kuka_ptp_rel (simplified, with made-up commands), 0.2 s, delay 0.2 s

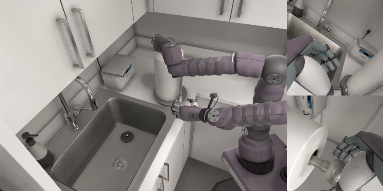R joints 94 -26 53 111 -73 53 18, 287 -649 360, -70 -62 -35, 68 -73 -8, 84, tips 15 -7 140, 21 91 141, 4 91 140, -13 92 136, -28 95 121. L joints -97 40 -45 108 143 18 -56, 318 -417 182, -13 -91 -40, -99 15 0, 42, tips 15 -13 140, 21 -70 141, 4 -70 141, -13 -71 136, -28 -73 120. Torso joints 439. Camera 663 267 975, -16 -70 -70, -95 31 -9

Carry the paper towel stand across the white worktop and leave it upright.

R: PTP_REL {A1 5.48, A2 -0.37, A3 4.75, A4 1.37, A5 -4.95, A6 3.74, A7 3.89}
R: GRIP(70.3)
R: SET_thumb({thumb_x 0.1, thumb_y 2.9, thumb_z 0.0})
R: SET_index({index_x 0.0, index_y -2.8, index_z 0.0})
R: SET_middle({middle_x 0.0, middle_y -2.8, middle_z 0.0})
R: SET_ring({ring_x 0.0, ring_y -3.9, ring_z 0.0})
R: SET_little({little_x 0.0, little_y -3.1, little_z 0.0})
L: GRIP(42.1)
